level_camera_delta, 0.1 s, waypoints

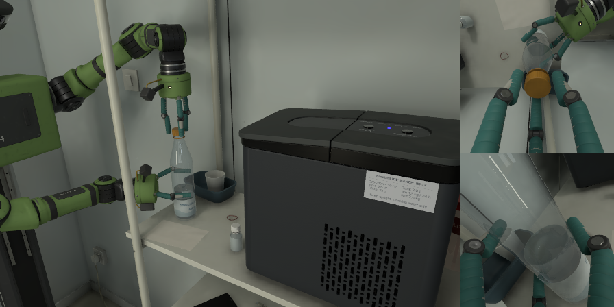R -135 443 910, 99 6 11, 11 1 -99, 81. L -147 265 896, 0 100 0, -99 0 13, 41. Camera 530, -1 35 94, 100 4 0

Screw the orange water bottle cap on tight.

R500499500500500500496 L499500500500500500483
